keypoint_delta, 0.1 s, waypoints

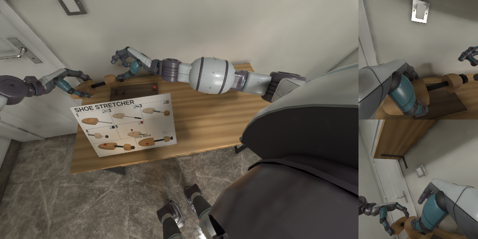R -280 450 491, -89 42 -19, -39 -44 81, 32, tips 21 22 153, 22 94 155, 9 55 92. L -458 533 454, 62 77 14, 19 3 -98, 71, tips 22 -11 153, 31 -100 155, 6 -104 154. Base. Camera 748, 0 89 46, 100 0 0

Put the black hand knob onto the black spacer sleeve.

R503498500502502497499498504t500500500i500500500m500500499 L500512506497499515503499486t504461493i499524496m500515497
